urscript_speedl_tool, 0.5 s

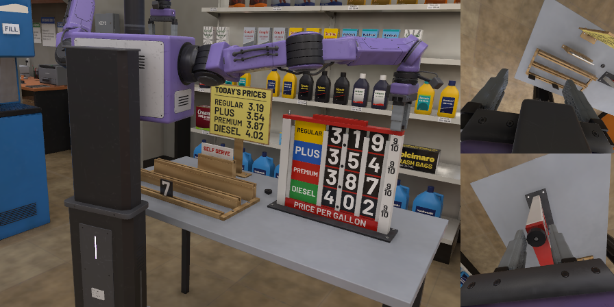R 502 210 1172, 0 100 0, -66 0 -75, 39. L -285 -5 1793, 0 100 0, 93 0 -36, 94. Base. Camera 558, 1 26 97, 100 -4 0

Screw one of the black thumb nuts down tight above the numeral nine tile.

speedl(in_tool([-0.001, 0.000, -0.002, 0.00, -0.01, -1.02]), a=5) # right
rq_move(198) # right
speedl(in_tool([0.000, 0.000, 0.000, 0.00, 0.00, 0.00]), a=5) # left
rq_move(0) # left
set_base([0.000, 0.000, 0.000])
